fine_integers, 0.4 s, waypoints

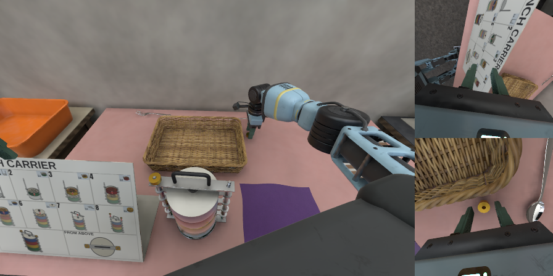R 636 -394 828, 0 1 -100, 93 -36 0, 48. L 439 279 1131, 0 0 -100, 97 -25 0, 32. Base. Head -18 46. Camera 161 -25 1372, 66 -22 -72, -31 -95 0
63591,-39415,82777,-25837,-17703,-172,4781,43949,27917,113140,-24782,-19296,50,3235,0,0,0,-3158,8002

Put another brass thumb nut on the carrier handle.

63563,-39478,81382,-25842,-17702,-168,4781,43950,27918,113139,-24782,-19298,51,3235,6,-13,0,-3158,8002
